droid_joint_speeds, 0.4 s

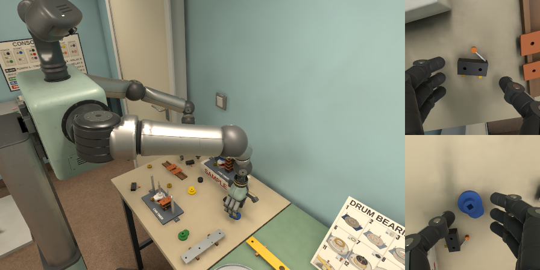R joints 82 30 -126 69 -52 8 -54, 563 -283 52, -5 -1 -100, -99 -14 5, 48, tips 0 -33 145, 23 32 146, 0 32 147, -23 32 147. L joints 70 14 -100 44 -65 -4 104, 628 170 52, 1 0 -100, -95 31 -1, 73, tips 0 46 145, 23 -44 146, 0 -45 147, -23 -45 146. Torso joints 940. Base. Camera -56 -811 939, 53 66 -53, 78 -62 0

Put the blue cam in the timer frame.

[-0.13, -0.10, -0.03, -0.20, 0.07, 0.02, -0.06, 0.87, 0.000, 0.035, 0.000, 0.000, -0.037, 0.000, 0.000, -0.037, 0.000, 0.000, -0.037, 0.000, 0.00, 0.01, 0.00, 0.01, 0.00, -0.01, 0.01, 0.41, 0.000, 0.000, 0.000, 0.000, 0.000, 0.000, 0.000, 0.000, 0.000, 0.000, 0.000, 0.000, 0.000, 0.000, 0.000, 0.000]
